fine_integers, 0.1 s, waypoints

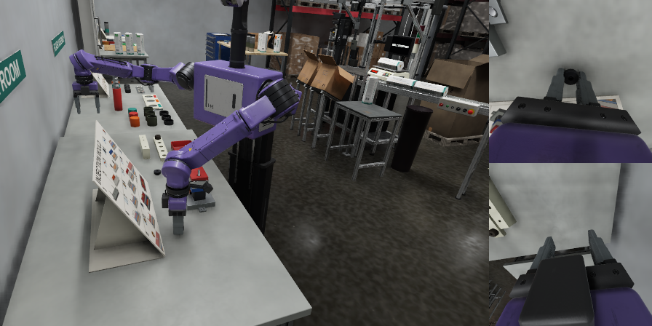R 399 -541 179, 0 0 -100, 86 -51 0, 66. L 542 202 17, 0 0 -100, 71 70 0, 27. Base. Camera 1070 808 635, -73 -52 -44, -61 79 8
39907,-54062,17903,27236,15604,-32,6646,54170,20224,1688,12081,28962,28,2661,0,0,0

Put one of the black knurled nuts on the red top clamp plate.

39890,-54089,17929,27197,15671,15,6646,54191,20231,3600,12219,28931,96,0,0,0,-13
